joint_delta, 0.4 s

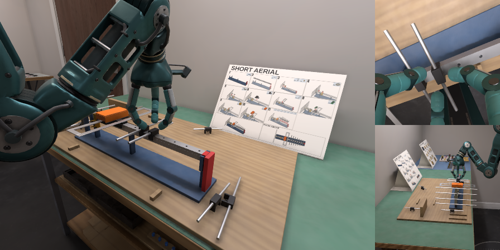R joints 22 4 135 36 -111 142, 376 -54 144, 0 0 -100, -80 -61 0, 33, tips 0 -25 153, 21 12 152, -22 13 152. Torso joints 707. Base. Camera 65 -361 315, 77 51 -38, 56 -82 5

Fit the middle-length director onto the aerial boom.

R500504501501497503504t500500500i502501500m498501500 B500500500
